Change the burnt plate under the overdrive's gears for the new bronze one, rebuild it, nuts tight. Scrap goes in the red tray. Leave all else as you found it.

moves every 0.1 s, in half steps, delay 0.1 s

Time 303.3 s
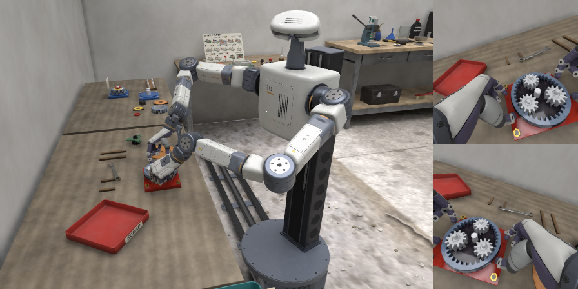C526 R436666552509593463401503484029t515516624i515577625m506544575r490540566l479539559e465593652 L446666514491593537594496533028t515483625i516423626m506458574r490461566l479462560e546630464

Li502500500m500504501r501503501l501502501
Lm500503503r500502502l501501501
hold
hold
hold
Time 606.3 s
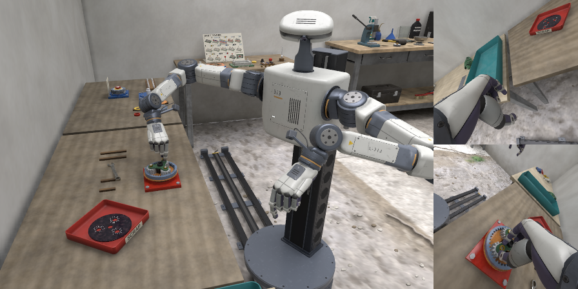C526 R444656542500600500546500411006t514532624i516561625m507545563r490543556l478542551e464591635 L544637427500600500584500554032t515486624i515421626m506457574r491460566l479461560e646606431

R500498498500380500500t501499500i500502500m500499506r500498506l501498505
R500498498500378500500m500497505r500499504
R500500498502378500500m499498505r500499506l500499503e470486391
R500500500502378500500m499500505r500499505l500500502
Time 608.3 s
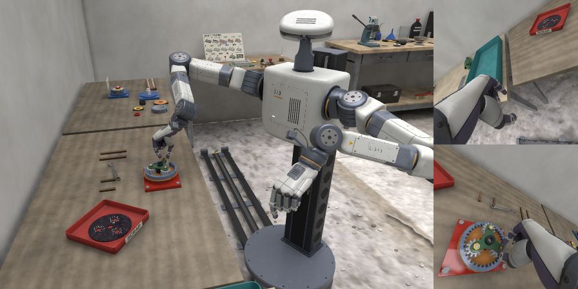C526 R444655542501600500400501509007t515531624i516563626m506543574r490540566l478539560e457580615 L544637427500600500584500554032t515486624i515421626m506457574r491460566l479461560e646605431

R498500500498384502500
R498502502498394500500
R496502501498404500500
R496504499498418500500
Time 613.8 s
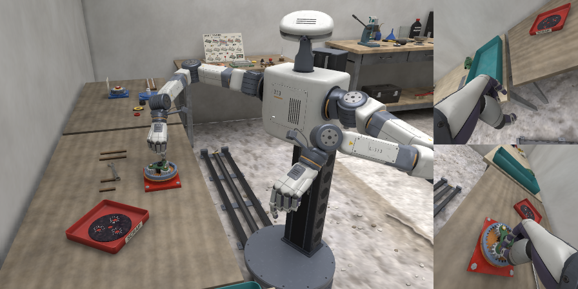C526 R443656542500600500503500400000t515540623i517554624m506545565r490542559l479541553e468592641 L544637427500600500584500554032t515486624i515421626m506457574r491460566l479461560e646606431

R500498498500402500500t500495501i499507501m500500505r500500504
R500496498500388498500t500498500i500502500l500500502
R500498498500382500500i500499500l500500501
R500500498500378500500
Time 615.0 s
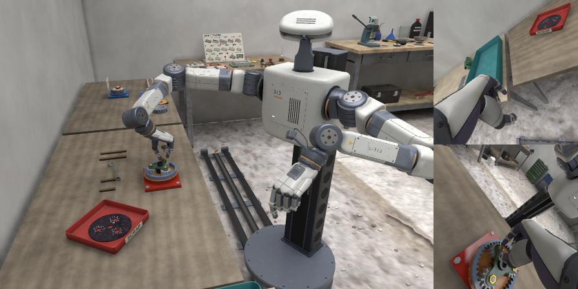C526 R444656541501600499575500566008t515531624i515563626m507544574r490540566l478539560e453587595 L544637427500600500584500554032t515486624i515421626m506457574r491460566l479461560e646605431

R500498500502380502500
R500500502500380500500e505468505
R500500502500378500500
R500500502500378500500
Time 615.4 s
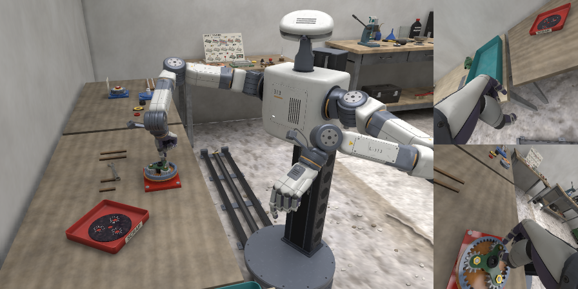C526 R444655542500600500502500600008t515531624i515563626m507544574r490540566l478539560e453580591 L544637427500600500584500554032t515486624i515421626m506457574r491460566l479461560e646606431

R500498500500378500500
R500498500500380500500
R500500500500380500500
R500500500500380500500e516526608
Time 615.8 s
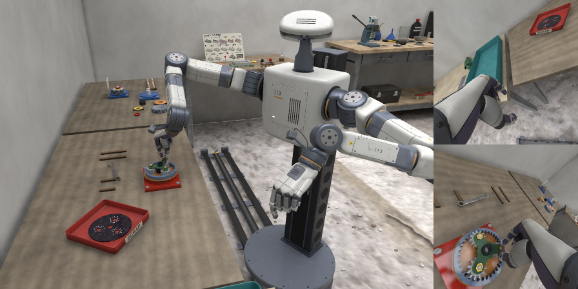C526 R444655542501600500426501568008t515531624i515563626m507544574r490540566l478539560e455577601 L544637427500600500584500554032t515486624i515421626m506457574r491460566l479461560e646606431

R500500500500378500500e525546626
R498500502498380502500
R498500502498382502500
R498500502498388500500
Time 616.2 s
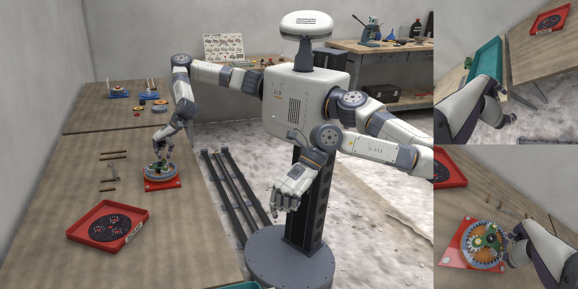C526 R444655542501600501400501492008t515531624i515563626m507544574r490540566l478539560e459584623 L544637427500600500584500554032t515486624i515421626m506457574r491460566l479461560e646606431

R498502502500396500500
R498504502498408500500
R498504500498422500500
R496502499498440500500
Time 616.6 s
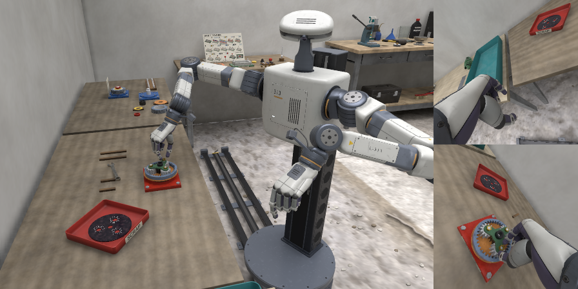C526 R444656542500600501430501428008t515531624i515563626m507544574r490540566l478539560e468590640 L544637427500600500584500554032t515486624i515421626m506457574r491460566l479461560e646606431

R496502499498466500500
hold
hold
hold
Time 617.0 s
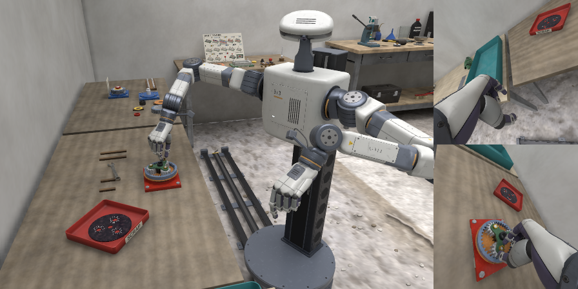C526 R444656542500600500453500412008t515531624i515563626m507544574r490540566l478539560e470591643 L544637427500600500584500554032t515486624i515421626m506457574r491460566l479461560e646606431

Rt500504500i501494500
hold
Rt500504500i501494499
R500502500t500504500i500498499
R500506500t500499500i500497499
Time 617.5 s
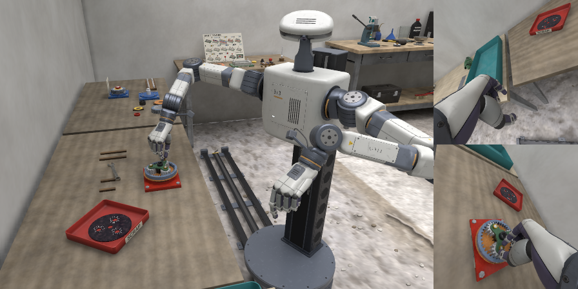C526 R443656542500600500453500412002t515534624i516558626m507544574r490540566l478539560e470591643 L544637427500600500584500554032t515486624i515421626m506457574r491460566l479461560e646606431

R500510500500504500500t500503499i501494499m500500499r500500499l500500499
R500510502500524498500t500505498i501492498m500500497r500500497l501500497
R500510502502548498500
R500510502502572498500m500500497r500500497e480502474
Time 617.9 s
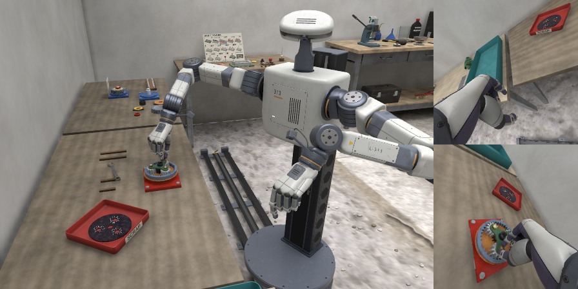C526 R443656541500600500448499415000t515535624i516556626m507544573r490540565l478539558e469591643 L544637427500600500584500554032t515486624i515421626m506457574r491460566l479461560e646606431

R500510502502590500500t501504499m500500497r500500497l500500498e469506458
R500510502500604500500m500500497
R500510502500616500500
R502510502500622500500m500500497r500501498l500501499
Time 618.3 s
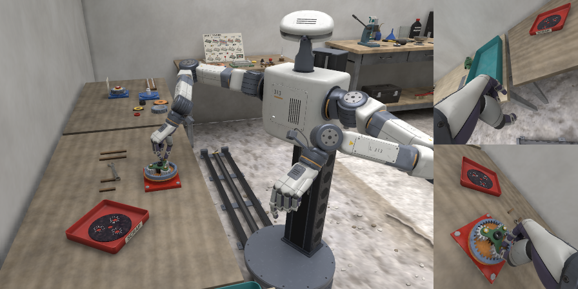C526 R443657541500600500410500456000t514536624i516556625m507544569r490540561l479539555e464592635 L544637427500600500584500554032t515486624i515421626m506457574r491460566l479461560e646606431

R502510502502624500500e452484376
R502510502502624498500e462486378
R502508502504624499500e473490388
R504510503502624498500e482480393 Le502494500
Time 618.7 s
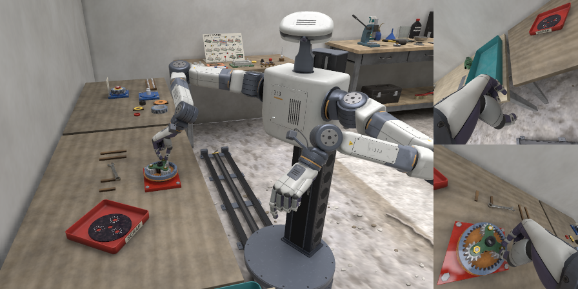C526 R443657542500600499406500535000t514535624i516556625m507544566r490541560l478540554e455589613 L544637427500600500584500554032t515486624i515421626m506457574r491460566l479461560e646607431

R504510501502622498500t503505499l501501499e492462407
R504508501502622498500e497460420
R504508501502622498500e499486445
R502508498502624498500e498510465
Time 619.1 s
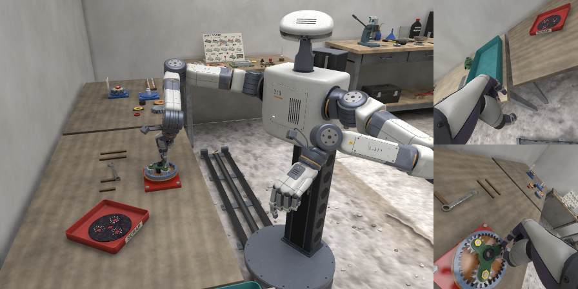C526 R443657542500600499463501593000t515535624i516556626m507544566r490541559l479541554e453583596 L544637427500600500584500554032t515486624i515421626m506457574r491460566l479461560e646606431

R502508498500622498500e497522483
R502508498500624498500
R502508498500622500500
R500508498500622500500
